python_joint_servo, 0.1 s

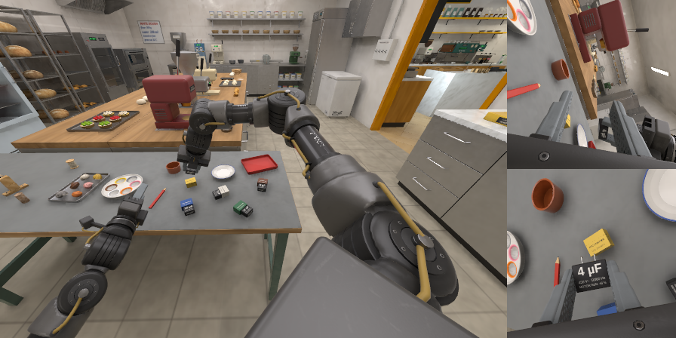R joints 105 38 -107 88 -61 -10 -2, 697 -299 973, 52 4 -85, -52 -77 -36, 37. L joints 47 7 -62 87 8 -26 -80, 685 -108 979, 78 -63 0, -32 -39 86, 46. Torso joints 679. Camera 111 -63 1391, 56 -58 -59, -72 -69 0
right.servo_j([1.839, 0.662, -1.861, 1.532, -1.065, -0.178, -0.035])
right.gripper.move(0.037)
left.servo_j([0.828, 0.125, -1.075, 1.515, 0.144, -0.456, -1.396])
left.gripper.move(0.046)
torso.move(0.679)

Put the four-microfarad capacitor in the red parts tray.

right.servo_j([1.858, 0.757, -1.905, 1.504, -1.063, -0.132, -0.192])
right.gripper.move(0.000)
left.servo_j([0.838, 0.104, -1.074, 1.471, 0.141, -0.436, -1.393])
torso.move(0.681)
